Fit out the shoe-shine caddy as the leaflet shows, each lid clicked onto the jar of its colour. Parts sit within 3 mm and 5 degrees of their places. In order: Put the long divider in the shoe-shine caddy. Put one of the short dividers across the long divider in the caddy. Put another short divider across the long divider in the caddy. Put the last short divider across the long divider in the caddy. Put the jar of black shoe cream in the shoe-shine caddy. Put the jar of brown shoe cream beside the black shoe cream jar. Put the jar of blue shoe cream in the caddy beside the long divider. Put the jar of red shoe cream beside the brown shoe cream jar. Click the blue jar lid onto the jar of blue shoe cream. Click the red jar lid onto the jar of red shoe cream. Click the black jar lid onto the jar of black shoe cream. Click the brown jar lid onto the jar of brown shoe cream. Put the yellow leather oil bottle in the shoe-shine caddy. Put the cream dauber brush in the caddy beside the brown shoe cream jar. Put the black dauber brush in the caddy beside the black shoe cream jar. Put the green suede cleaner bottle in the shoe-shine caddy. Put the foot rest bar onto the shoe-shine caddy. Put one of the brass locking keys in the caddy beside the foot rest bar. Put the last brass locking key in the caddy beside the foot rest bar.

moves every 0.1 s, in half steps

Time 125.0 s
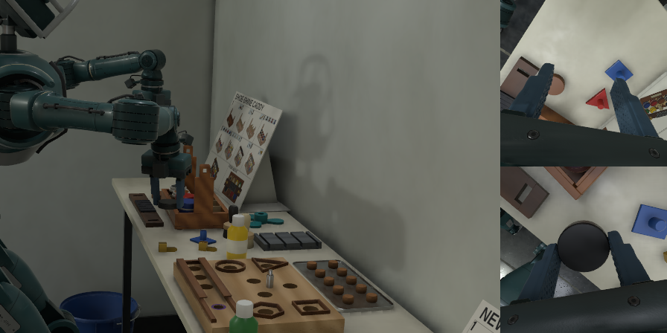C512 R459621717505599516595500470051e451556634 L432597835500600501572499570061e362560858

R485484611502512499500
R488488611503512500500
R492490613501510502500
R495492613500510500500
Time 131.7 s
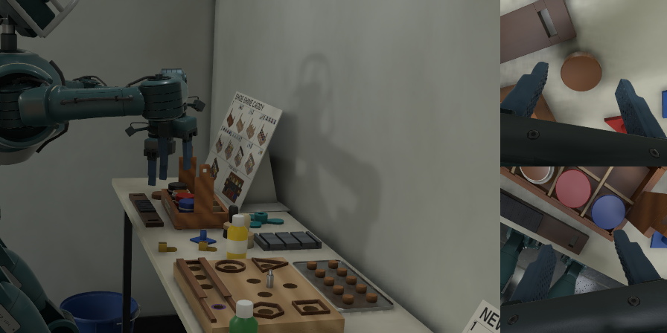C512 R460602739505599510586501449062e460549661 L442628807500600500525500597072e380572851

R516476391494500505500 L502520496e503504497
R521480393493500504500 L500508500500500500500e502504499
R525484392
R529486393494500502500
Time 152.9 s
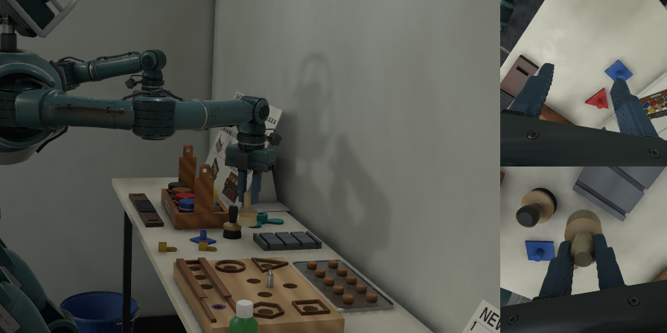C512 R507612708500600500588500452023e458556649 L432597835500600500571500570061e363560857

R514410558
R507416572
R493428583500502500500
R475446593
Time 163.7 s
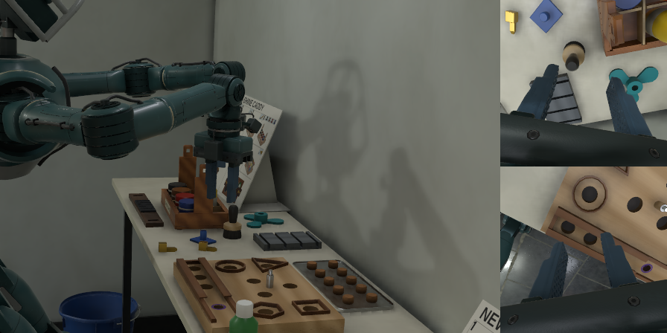C512 R493596639500600500586500450037e448552579 L492596724499600500517500599052e433551771

L534574472502492499500
L517580486500496497500e507536484
L506572498e500530503
L503554500
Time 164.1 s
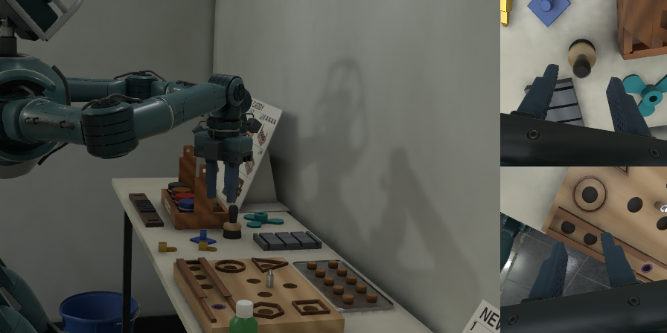C512 R493596639500600500586500450037e448552579 L496611721500600500514500599052e435558764

L500530500
hold
hold
hold
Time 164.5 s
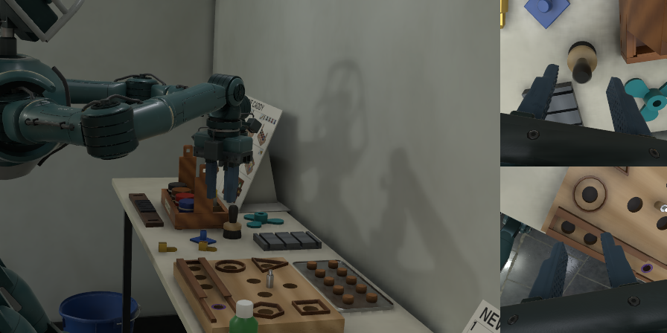C512 R493596639500600500586500450037e448552579 L496613721500600500514500599052e435560765

L508510501
L513518500
L513526500
L509530498
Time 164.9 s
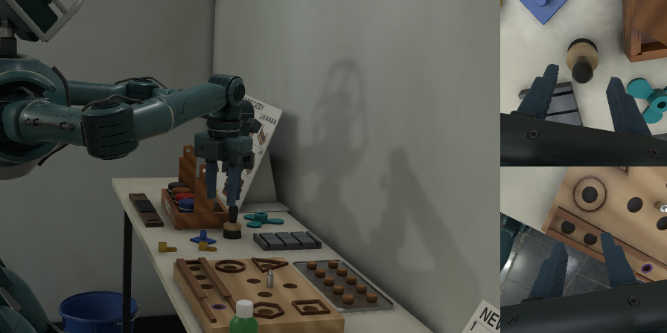C512 R493596639500600500586500450037e448552579 L498617721500600500514500599052e435561762

L504534499
L500534500
L500528500
L500522500
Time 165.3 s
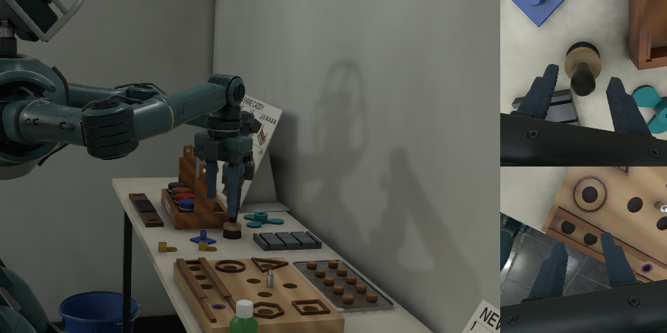C512 R493596639500600500586500450037e448552579 L499624721500600500514500599052e435565761

L500514500
hold
hold
L500500500500500500460
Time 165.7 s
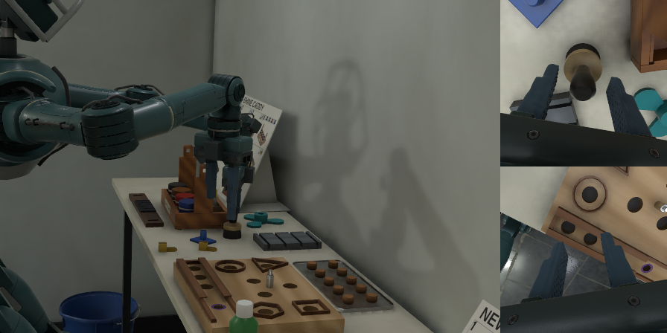C512 R493596639500600500586500450037e448552579 L499625721500600500514500599051e435566761

L500500500498500501460
L500500500498500501460
L500500500500500500462
hold
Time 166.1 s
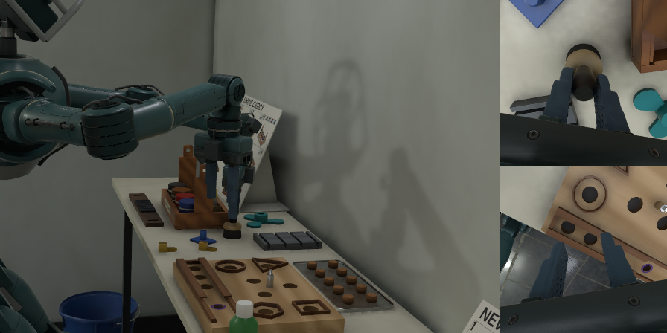C512 R493596639500600500586500450037e448552579 L499625721500600500514500599023e435566761

hold
hold
hold
L500480503
L501460507500502500500
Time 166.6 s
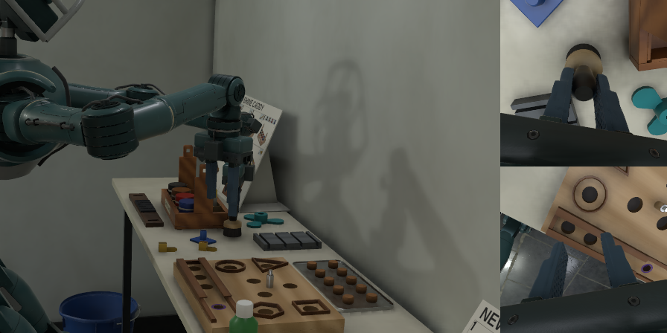C512 R493596639500600500586500450037e448552579 L499622721500600500514500599023e435566761

L499440524500504500500
L500430544500506500500
Re500500500 L499428565500510500500e489458543
L498432577500512503500e486462545
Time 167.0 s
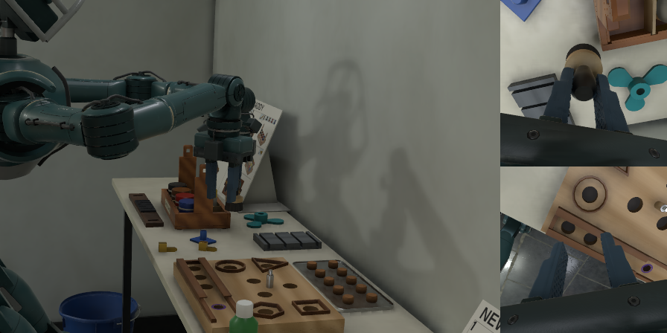C512 R493596639500600500586500450037e448552579 L498610729500600500519500598023e434558768

Re500500500 L496438586501514502500e481466549
L492442592501514502500e473470553
L483450596501516502500e469474559
L476450597500516500500
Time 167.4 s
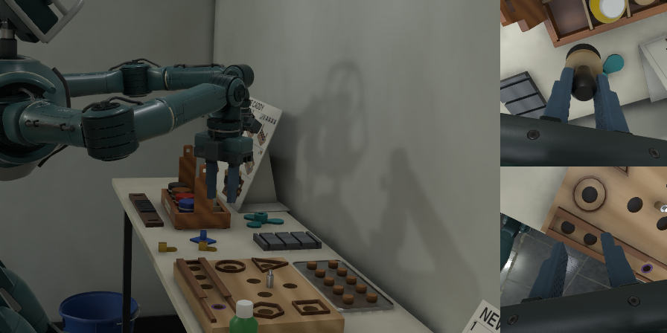C512 R493596639500600500586500450037e448553579 L497598748500600500529500596023e429552779

L466460598500516500500
L458470597501516502500
L450480593501516502500
L441488589501516502500
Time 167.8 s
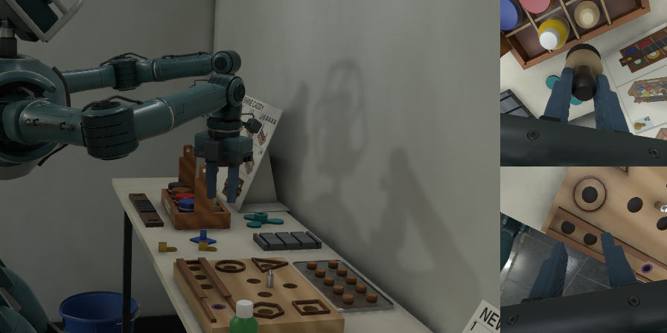C512 R493596639500600500586500450037e448552579 L486590771500600501542499591023e419550794

L438504585500514503500e435502566
L438522576500514503500
L450544559500510500500
L465562542500508500500
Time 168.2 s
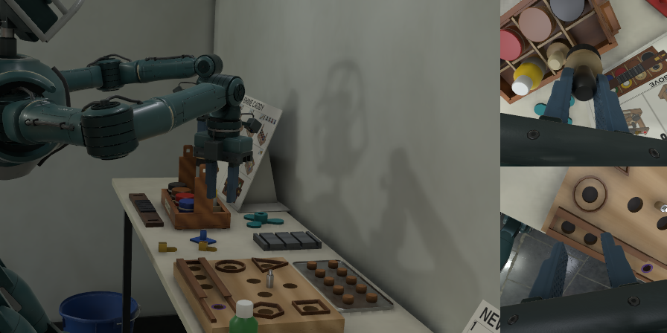C512 R493596639500600500586500450037e448552579 L475597786500600501550499587023e405552807

L481562524
L492550509
L498528501
hold
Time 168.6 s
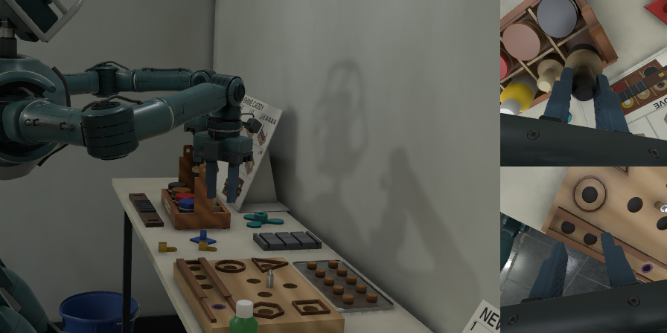C512 R493596639500600500586500450037e448552579 L473605788499600501551500586023e402557809

hold
hold
L502516499
L502532499
L502544499
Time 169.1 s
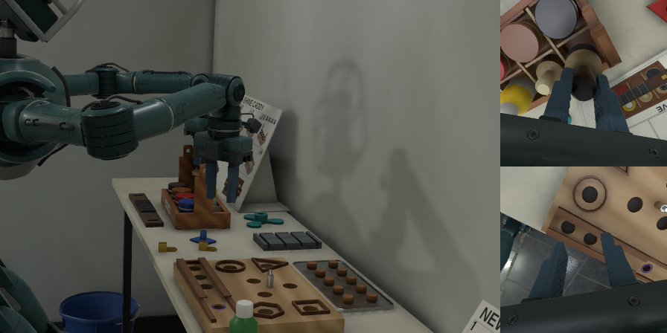C512 R493596639500600500586500450037e448552579 L473609788499600501551500586023e402559809

L502548499
L502550499
L500548500502500499500
L500538500e496508501
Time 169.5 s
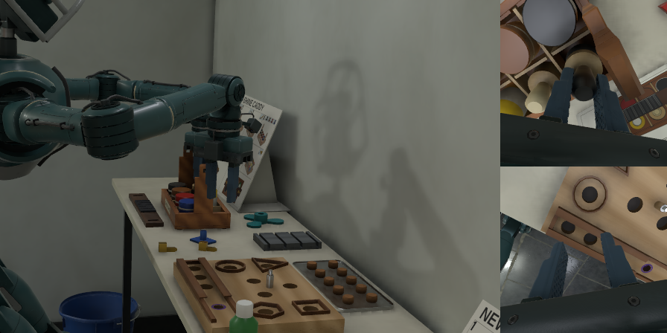C512 R493596639500600500586500450037e448552579 L474619787499600501551499586023e402563809

L498528501
hold
hold
L500502500
hold
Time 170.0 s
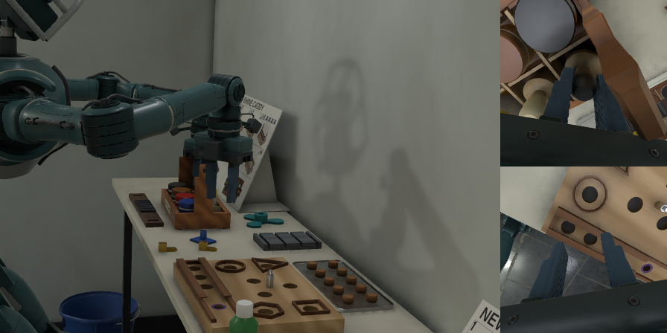C512 R493596639500600500586500450037e448552579 L474622787500600501551499586023e402564809

L500502500500500500514
hold
hold
hold
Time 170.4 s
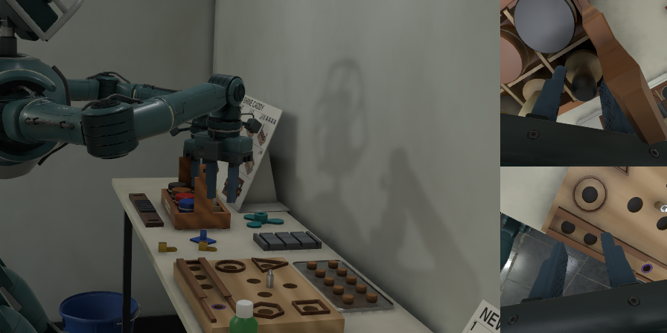C512 R493596639500600500586500450037e448552579 L474622787500600501551499586037e402564809

R500500497500500500516 L500496500
R505502481 L500480500
R509504457 L500460500
R513508427500498500500 L502438499
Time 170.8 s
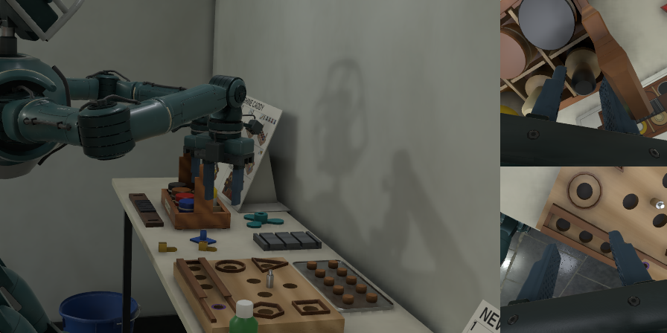C512 R494596636500600500586500450053e446552577 L474620788500600501551499586037e402562809

R518510405500496500500 L500424500
R522512391500496500500 L497418500
R522512389 L490418503
R521512390499496498500 L472424510
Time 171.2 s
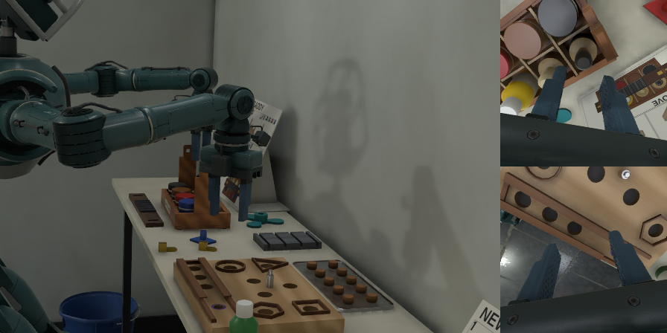C512 R498598616500600500587500452053e438555570 L473604787500600501551499586037e401556810

R522512391 L451432519498500501500e461472522
R522512391499498498500 L426456527e434478533
R521512390500498500500 L409484534
R521512390500496500500 L401506534497500500500
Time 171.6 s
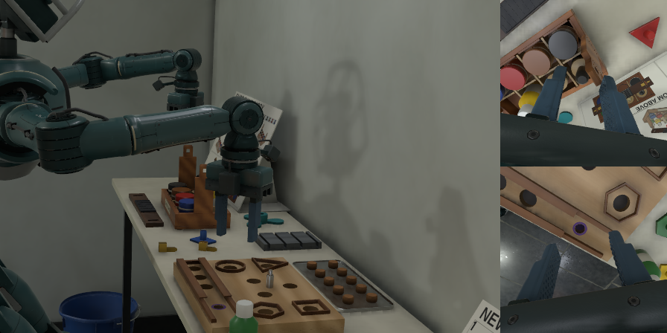C512 R503601590500600501589500454053e432557567 L458592793500600501551499586037e389552816

R522512391499496498500 L407516532
R522512394 L429524524
R522512397499496498500 L456528516
R521516403e521494513 L479520506
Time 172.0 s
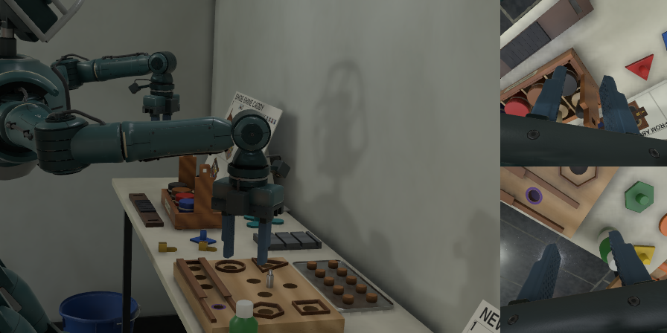C512 R507603567500600501590500456053e433557567 L443596798501600500551500586037e373555821

R520518414e527492517
R516518440497498500500
R507518468
R504512489
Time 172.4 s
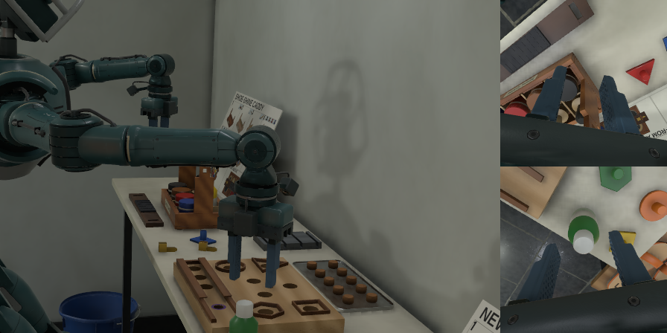C512 R510607554500600500590500457053e437556570 L442598798500600500551500586037e372556821

hold
hold
hold
hold
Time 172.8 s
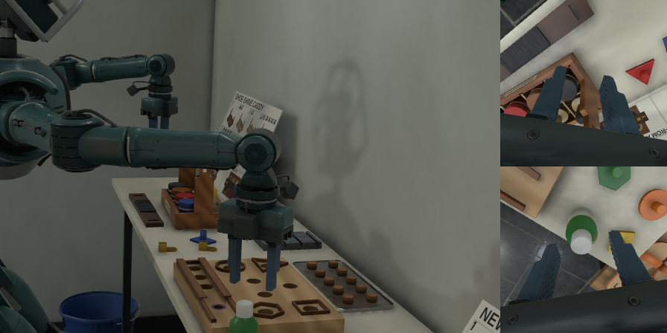C512 R510608553500600500590500457053e437556570 L442597798500600500551500586037e372556821

R493506495
R488516489
R487526487
R490530490502500499500
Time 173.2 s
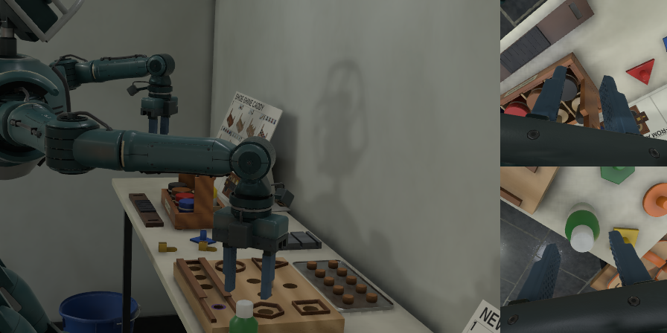C512 R508612551500600500590500457053e435557569 L442597798500600500551500586037e372556821

R493532495
R496532498
R501530502
R501524502
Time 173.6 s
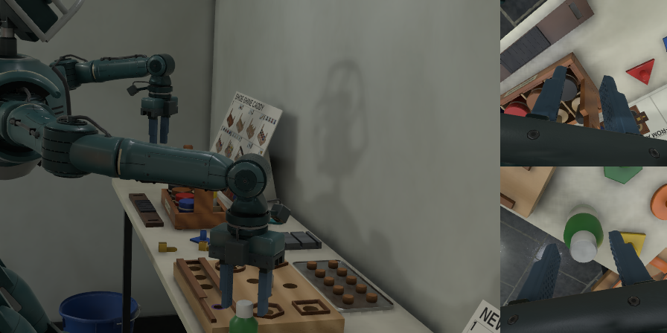C512 R508618551500600500590500457053e434558568 L442597798500600500551500586037e372556821

R500514500
hold
L498500501
R500500500500500500460
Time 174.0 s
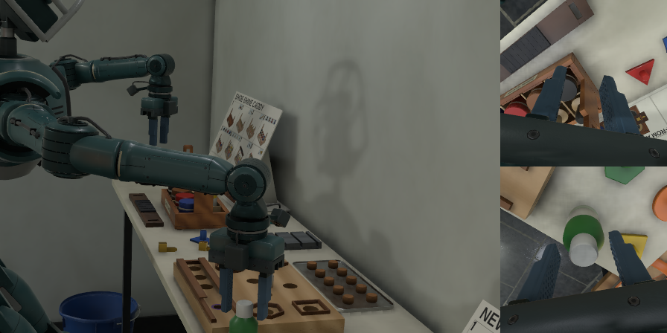C512 R508619551500600500590500457052e434559568 L442597798500600500551500586037e372556821

R500500500500500500460
R500500500500500500460
R500500500500500500462
hold
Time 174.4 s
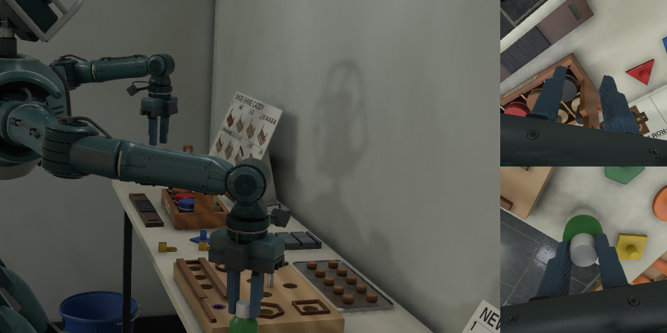C512 R508619551500600500590500457026e434559568 L442597798500600500551500586037e372556821

hold
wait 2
R501480504
R503458510
R504436527
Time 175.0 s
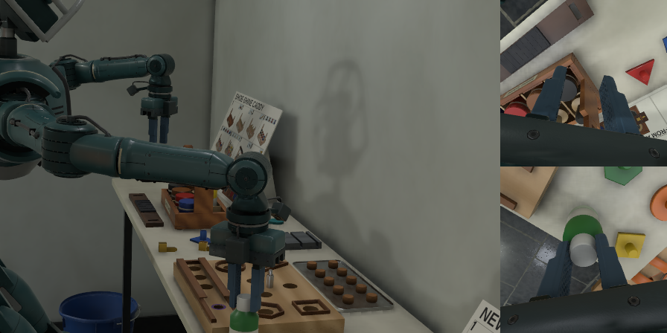C512 R508615552500600500590500457026e434558568 L442597798500600500551500586037e372556821

R507424546
R511418564500502500500
R513420572
R512420578
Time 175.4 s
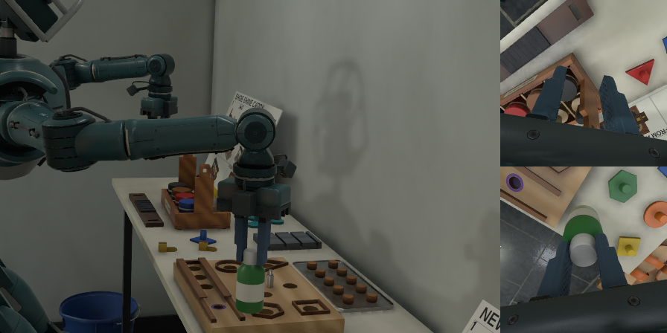C512 R510599564501600500590499456026e435555569 L442597798500600500551500586037e372556821

R512420578
R513420579501502502500
R513422579e536470528
R512428584
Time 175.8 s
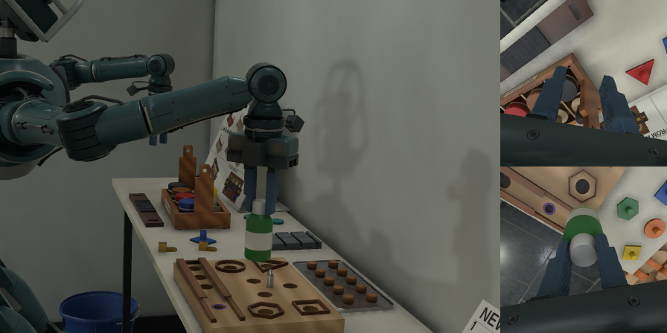C512 R513582581500600500589500455026e441551573 L442598798500600500551500586037e372556821

R505434589
R499448597
R494460603500502500500
R488476605
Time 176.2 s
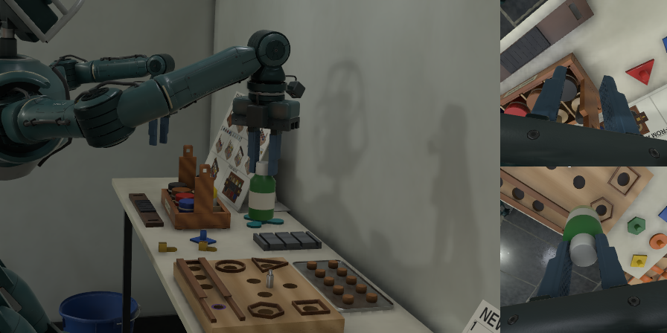C512 R513571601501600500589499455026e447546579 L442597798500600500551500586037e372556821

R482488608
R479496610503502500500e516482520
R478498611e516476523
R476498610
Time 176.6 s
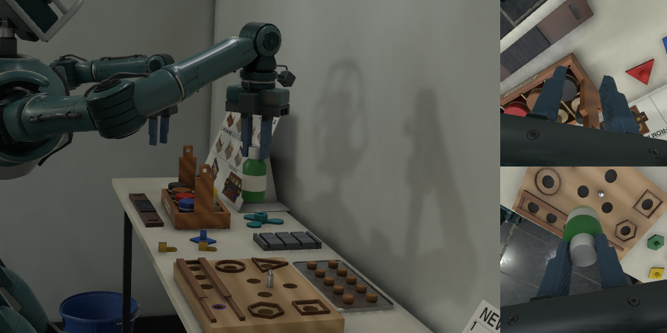C512 R509569621501600500589500454026e451543584 L442597798500600500551500586037e372555821

R478500609e525478537
R479500610500502500500e523470541
R479498610
R476498610
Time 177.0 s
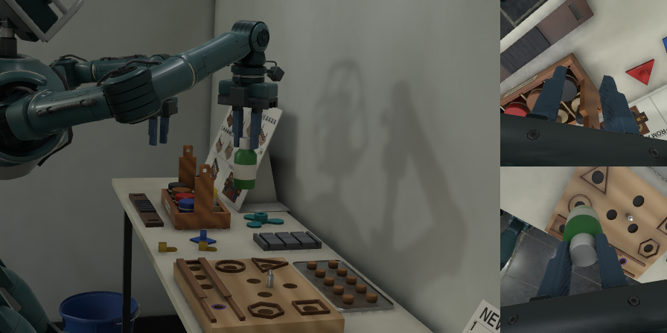C512 R505569644501600500588499453026e457538593 L442597798500600500551500586037e372556821

R476500610503502500500
R478500609
R478498609
R479498610500502500500
